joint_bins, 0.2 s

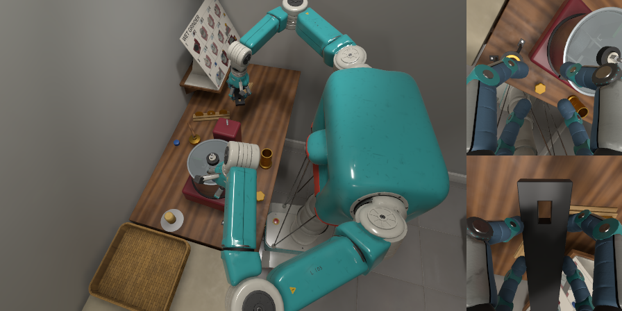R joints 75 74 -72 115 88 -88 87, 426 -329 1104, 6 -12 -99, 86 -50 11, 52, tips 0 -32 122, 33 0 123, 0 33 123, -33 0 122. L joints 84 57 -58 123 87 -91 -116, 412 150 1200, 29 -10 -95, 89 -32 31, 46, tips 0 30 123, 30 0 123, 0 -30 123, -30 0 123. Torso joints 577. Base. Camera 305 456 1885, 11 -51 -85, -99 -13 -5

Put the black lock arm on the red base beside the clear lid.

141 109 134 119 138 117 158 74 128 128 128 128 128 128 128 128 128 128 128 128 128 128 128 128 128 128 128 93 128 128 128 128 128 128 128 128 128 128 128 128 128 128 128 128
